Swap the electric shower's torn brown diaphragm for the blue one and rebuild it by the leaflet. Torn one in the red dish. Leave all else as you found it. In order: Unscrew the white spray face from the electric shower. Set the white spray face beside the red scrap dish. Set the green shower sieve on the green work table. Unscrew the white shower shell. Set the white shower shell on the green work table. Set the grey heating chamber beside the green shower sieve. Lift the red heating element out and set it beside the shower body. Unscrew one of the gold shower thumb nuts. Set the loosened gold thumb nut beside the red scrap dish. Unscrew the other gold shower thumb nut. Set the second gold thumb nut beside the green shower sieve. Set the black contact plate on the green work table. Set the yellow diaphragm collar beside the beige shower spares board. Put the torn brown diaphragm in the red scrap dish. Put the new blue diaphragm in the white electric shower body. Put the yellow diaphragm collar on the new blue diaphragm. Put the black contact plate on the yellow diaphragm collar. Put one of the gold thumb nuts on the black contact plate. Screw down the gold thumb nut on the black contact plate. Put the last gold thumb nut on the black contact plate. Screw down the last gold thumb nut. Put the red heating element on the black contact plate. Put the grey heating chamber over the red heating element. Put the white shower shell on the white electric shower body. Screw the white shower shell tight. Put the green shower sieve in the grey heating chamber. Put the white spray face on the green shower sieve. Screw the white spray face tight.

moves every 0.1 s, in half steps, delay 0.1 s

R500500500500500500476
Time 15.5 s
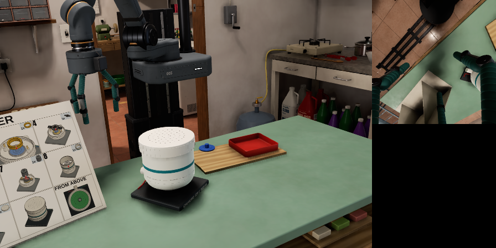C519 R429575502500600500588500548128e447463543

R515500490500502500500
R540498477500506500500
R569494460500520500500
R593488445500540500500
R605480437500562500500
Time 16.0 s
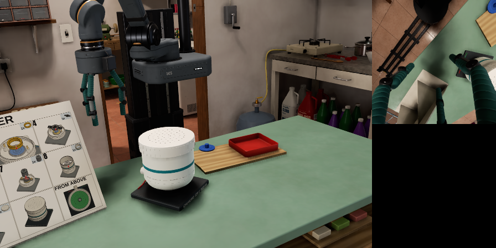C519 R440574496500600500593500537104e452464540

R605474437500582500500
R598474441500594500500
R590474447500600500500
R581474452498602501500
R574476455498604501500
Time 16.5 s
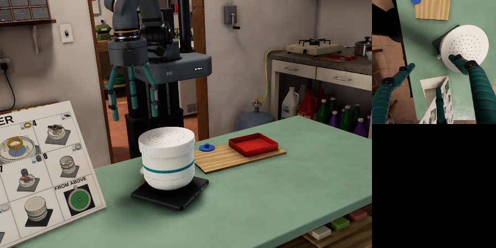C519 R467567480500600501589500455104e470466531

R568482458498604501500
R563488461498602501500
R553500468497590499500
R540514477497570499500
R522520486498544501500
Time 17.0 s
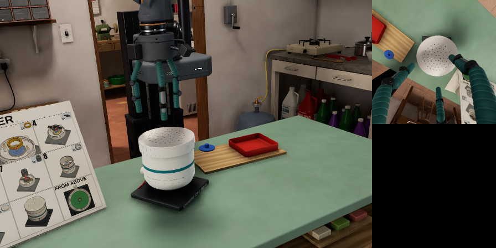C519 R484565469500600500518500402104e483471525

R508516494500518500500
R500510500
R498504501
hold
hold
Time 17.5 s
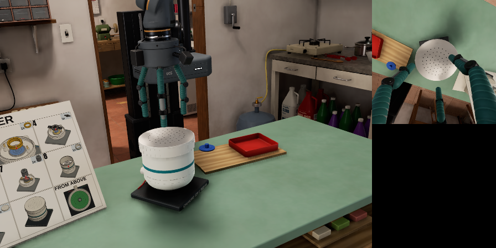C519 R486568468500600501505501400104e486473523

R502502495498540501500
R502506490498582501500
R502508490500594500500
R503510492500594500500
R503512492498596501500
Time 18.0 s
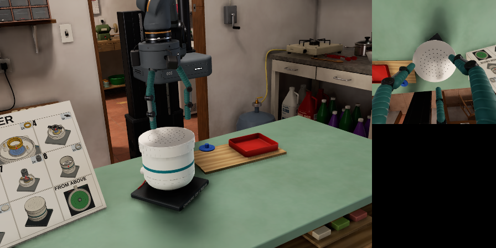C519 R486569467500600500450500414104e487475522

R501512493498596501500
R500516496500594500500
R500518496500592500500
R501520497498586501500
R502516499498574501500
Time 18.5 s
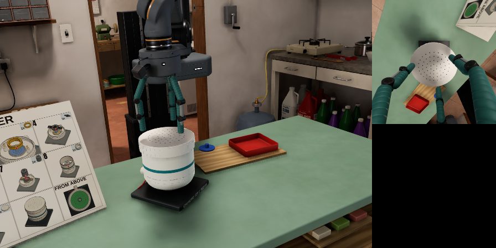C519 R486573465500600500401500486104e489479520

R501510502500544500500
R500502500500514500500
R499500498
hold
hold
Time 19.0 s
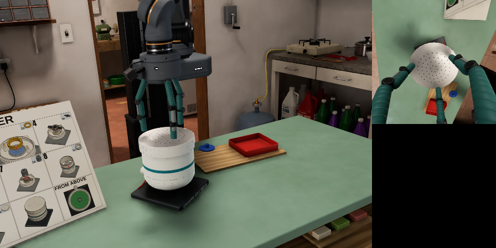C519 R486575465500600500401500514104e490480520

R500508500
R499514498
R497516499
R497516499
hold
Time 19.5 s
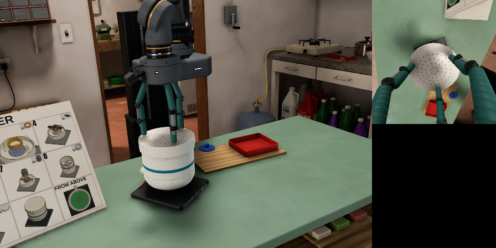C519 R486578465500600500401500513104e490481519

hold
hold
R500506500
R500510500
hold
hold
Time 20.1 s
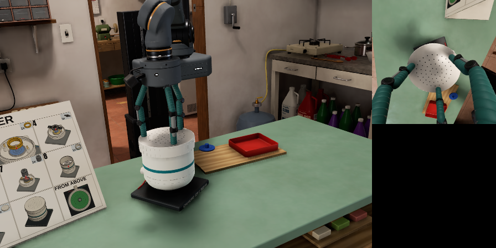C519 R486579465500600500401500513104e490482518

R500516500498500501505
R500520500498494501500
R499520498500456500500
R499516498501412502500
R499518498501392502500
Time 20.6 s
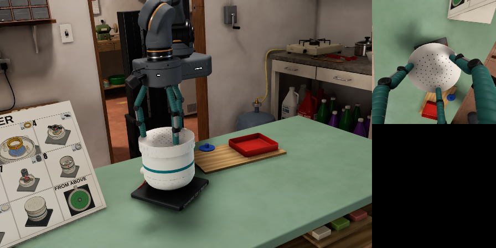C519 R486579465500600499400500500110e490482518

R499518498501390502500
R499518498501390502500
R499518498501390502500
R499518498499390503500
R499518498499390503500
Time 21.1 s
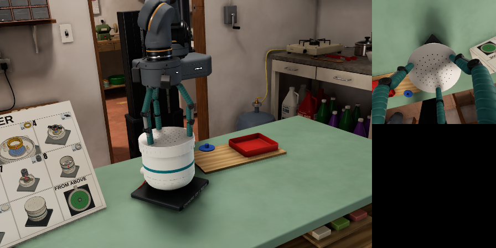C519 R486579465500600499449500414110e488480517

R499518498501392502500
R499518498499392503500
R499518498499392503500
R499518498499392503500
R498518496499390503500
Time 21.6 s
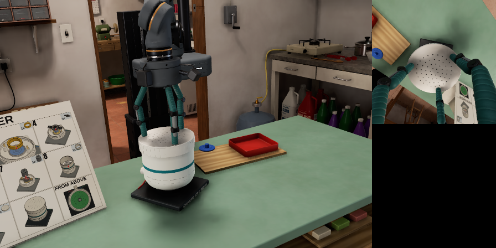C519 R486579465501600500548499412110e485479517

R498518496499390503500
R498518496499392503500
R498518496498392501500
R498518496498390501500
R500518496498390501500
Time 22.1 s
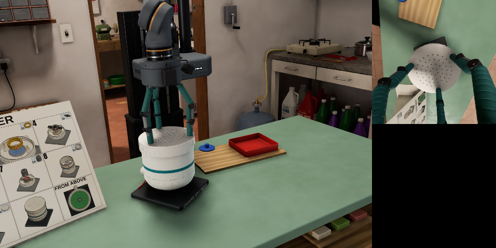C519 R486579465501600500600499497110e483479517

R500518496498392501500
R500518496498392501500
R500518496498390501500
R500518496498390501500
R500518496498392501500
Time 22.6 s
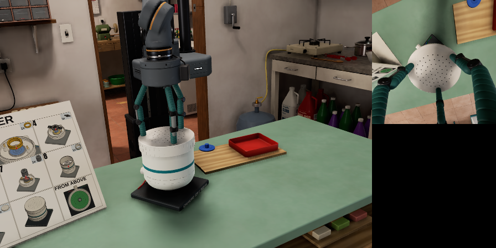C519 R486579465500600500553500585110e481479517

R500518496498392501500
R501518497498392501500
R501518497498392501500
R501518497498390501500
R501516497498398501500
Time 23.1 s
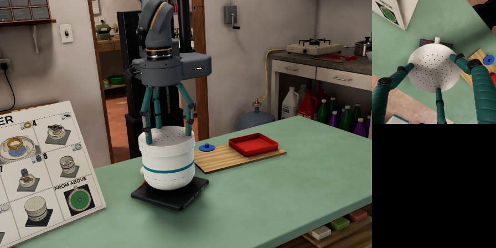C519 R486579465500600500454500589110e479480517

R501506497500438500500
R501496497500486500500
R501494497498544501500
R500496500497588499500
R501498502499606498500
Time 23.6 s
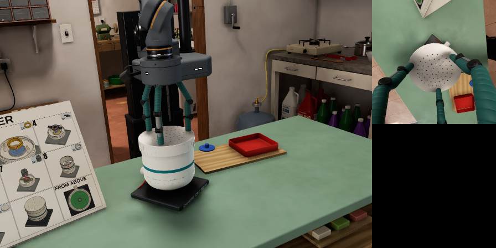C519 R486578464500600500427500568109e479479517

R500500500500610500500
R499500498500610500500e502500499
R500500500500610500500
R498500501499608498500
R500500500499608498500
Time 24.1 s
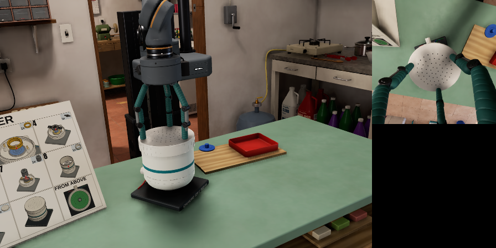C519 R486578464500600499512501599109e480479517

R503500501500608500500
R503500501500608500500
R500500500500610500500
R497500499500610500500
R500500500500608500500
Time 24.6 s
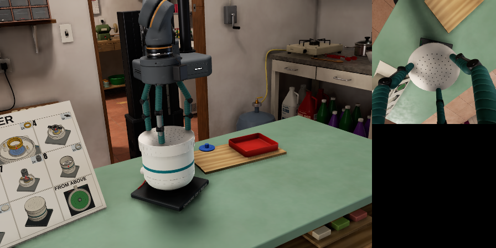C519 R486577465500600499596500530109e482478518

R500500500500608500500
R500500500498608501500
R500500500498608501500
R500500500499608498500
R500500500499600498500
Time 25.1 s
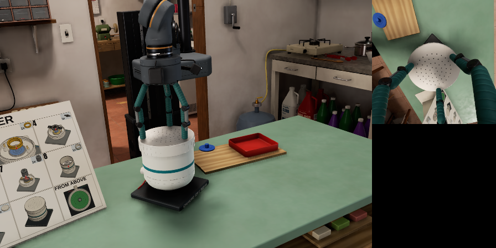C519 R486577465500600499573500432109e485478518

R500500500500562500500
hold
hold
hold
R500508500500500500500
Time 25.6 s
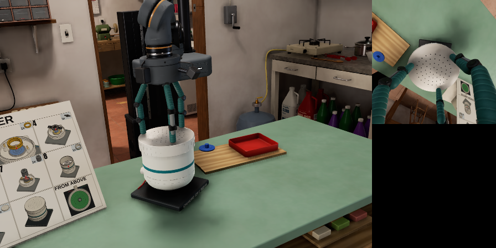C519 R486577465500600499533499406109e486478518

R501516502
R501518502
R500518500500492500500
R500518500501458502500
R500518500500420500500
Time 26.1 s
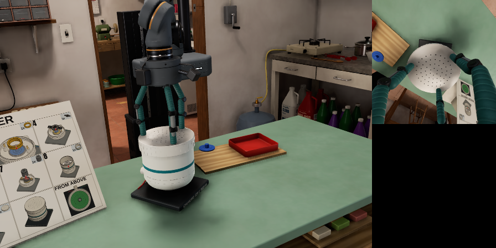C519 R486578465500600499535499406111e486479517

R500518500500402500500
R500518500501398502500
R500518500500398500500
R500518500500400500500
R499518498499400503500
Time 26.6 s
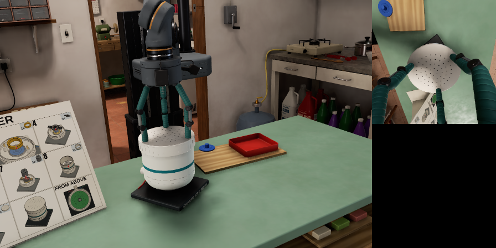C519 R486578465500600500594500466110e484479517

R499518498499400503500
R499518498501400502500
R499518498501398502500
R499518498498398501500
R499518498498400501500
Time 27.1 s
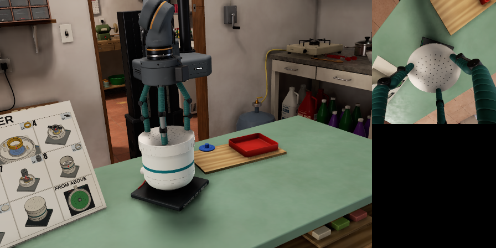C519 R486578465500600500582500557110e482479517

R499518498501400502500
R498518496501400502500
R498518496498400501500
R500518496498400501500
R500518496499400503500
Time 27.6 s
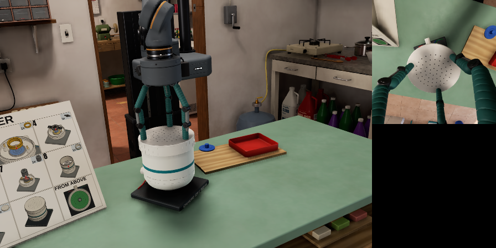C519 R486578465500600500501500600110e480479517

R500518496499400503500
R500518496498400501500
R500518496498406501500
R501518497498440501500
R501518497
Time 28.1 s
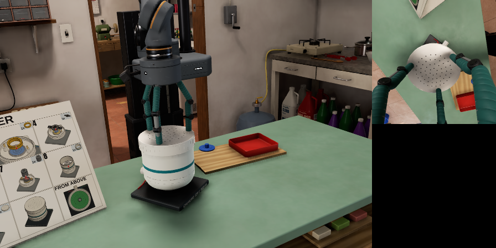C519 R486578465500600500420500560110e478480517

hold
hold
R500498496500498500505
R501478497499498503490
R507452501495494507460
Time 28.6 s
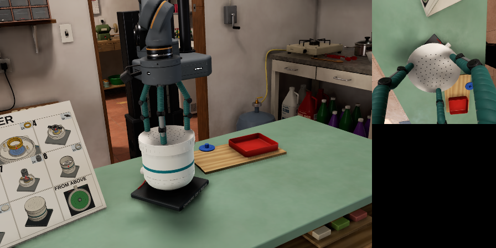C519 R486578465500600500415500553110e478480517

R517438511492486515460
R535452520487472531460
R551480525483460549460
R559504528484454560461
R560518530489454566500e620518524
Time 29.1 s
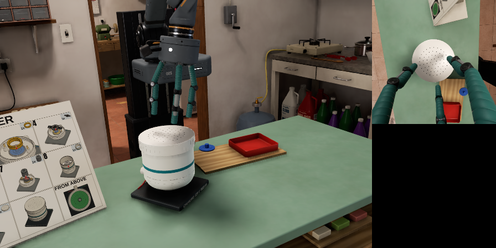C519 R493567469479597488408484536088e490471527

R558530529493456569500
R554536526496458572500
R551542525501460576500
R549544524504466577500
R537546519505472576500
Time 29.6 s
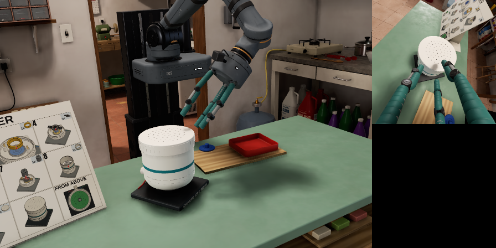C519 R507575476434566465429430502058e526485530

R522544511507478571500
R498534501506486551500
R480522492505492531500
R477510490
R485504492
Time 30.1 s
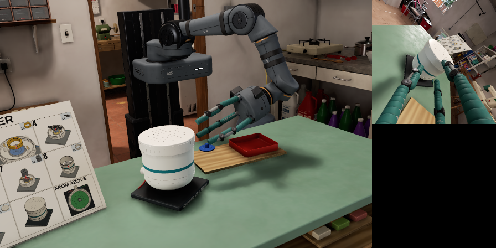C519 R511584478415527455476404489058e549515530

R494500496
hold
R500500500
hold
hold
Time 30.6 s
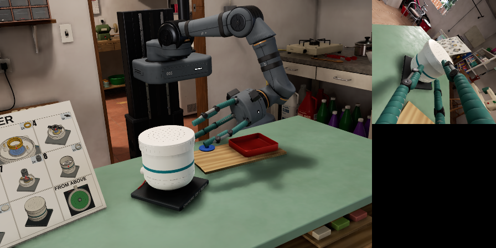C519 R509584477415526455477403488058e549515529

hold
R487500493501500502500
R473498487
R468498485
R476500488500500500478
R487500493
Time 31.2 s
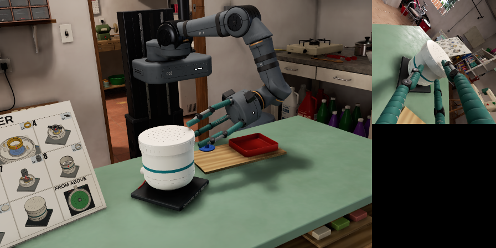C519 R504584475415526455478403488058e546514527

R497500499501498502500
hold
hold
R499500498
hold
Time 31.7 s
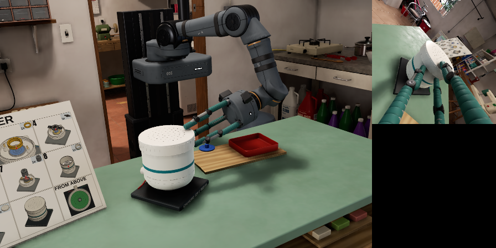C519 R503584474415525454478403487046e545514526

hold
hold
R499492498
R499480498
R499462498
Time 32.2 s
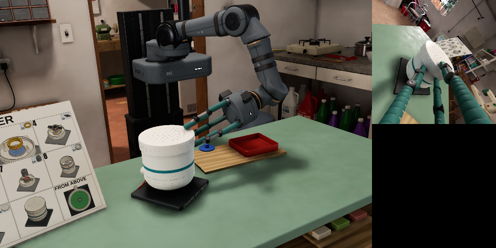C519 R503584474415525454478403487045e545514526

R500440500
R505418504496502497500
R512402510495508487490
R524404524492518466500
R536422540487530448500
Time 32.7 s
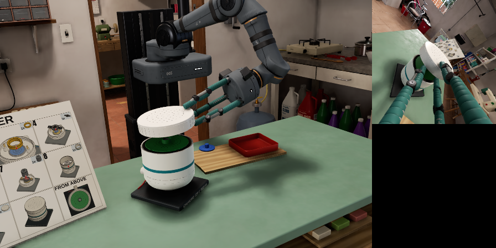C519 R504567474416530456472405488044e541497530

R545454549485542440500
R552484552486552438500
R554506553489558438500e461474502
R555520555492564441500
R553530556499570446500
